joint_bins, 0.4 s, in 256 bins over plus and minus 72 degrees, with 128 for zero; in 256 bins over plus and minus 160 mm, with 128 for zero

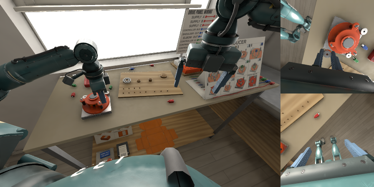R joints 115 30 -91 102 -67 96 -107, 408 -86 219, 0 0 -100, 0 -100 0, 110. L joints 79 64 -69 123 92 -102 7, 373 265 102, 0 1 -100, 77 64 1, 24. Torso joints 395. Base. Camera 109 22 428, 71 19 -68, 26 -97 0

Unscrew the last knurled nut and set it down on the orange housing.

128 128 128 128 128 128 128 255 127 127 129 128 128 128 91 43 128 128 128 128
